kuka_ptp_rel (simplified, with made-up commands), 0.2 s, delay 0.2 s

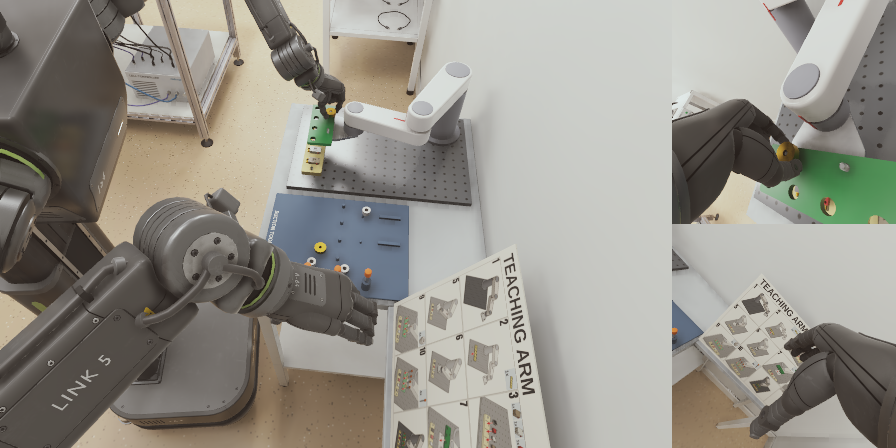R joints 146 79 -128 129 80 -73 50, 443 -300 355, 1 0 -100, 100 0 1, 81, tips 13 -10 103, 18 89 104, 3 90 105, -11 90 102, -24 88 86. L joints 110 57 -141 117 43 -63 114, 487 322 116, -3 -1 -100, -81 -59 3, 10, tips 14 -25 104, 12 -57 105, 5 -37 56, -8 -34 51, -18 -33 46. Torso joints 768. Base. Camera 439 -487 807, 5 57 -82, 100 -5 2

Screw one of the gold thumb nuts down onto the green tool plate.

R: PTP_REL {A1 -0.08, A2 -0.16, A3 -0.03, A4 -0.02, A5 -0.05, A6 0.09, A7 0.13}
L: PTP_REL {A1 -4.07, A2 2.31, A3 5.05, A4 -2.22, A5 7.98, A6 5.27, A7 -17.68}
L: GRIP(0.0)
L: SET_thumb({thumb_x 0.3, thumb_y 6.8, thumb_z 2.2})
L: SET_index({index_x -1.1, index_y -8.1, index_z 2.2})
L: SET_little({little_x -0.2, little_y -0.1, little_z -1.0})
